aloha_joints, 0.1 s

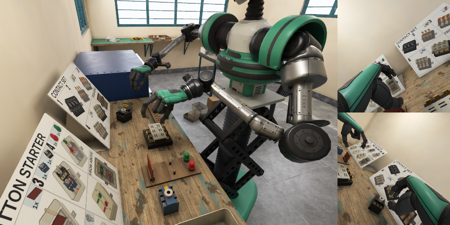R joints -19 87 -1 122 163 -1 -89, 471 -237 151, 44 32 -84, 68 49 54, 15, tips 15 32 124, 24 62 126, 6 61 125, -10 40 66, -21 40 59. L joints 30 44 -51 135 -11 -78 64, 469 100 171, 50 0 -87, -87 2 -50, 61, tips 15 -9 124, 24 -84 125, 6 -85 125, -10 -40 66, -22 -39 60. Torso joints 283. Base. Camera 607 627 504, -30 -81 -50, -94 33 2
[0.524, 0.763, -0.897, 2.364, -0.199, -1.370, 1.117, 0.63, 0.015, -0.009, 0.124, 0.024, -0.084, 0.125, 0.006, -0.085, 0.125, -0.010, -0.040, 0.066, -0.022, -0.039, 0.060, -0.339, 1.527, -0.023, 2.136, 2.842, -0.015, -1.559, 0.15, 0.015, 0.032, 0.124, 0.024, 0.062, 0.126, 0.006, 0.061, 0.125, -0.010, 0.040, 0.066, -0.021, 0.040, 0.059, 0.283, 0.000, 0.000, 0.000]

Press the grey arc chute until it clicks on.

done
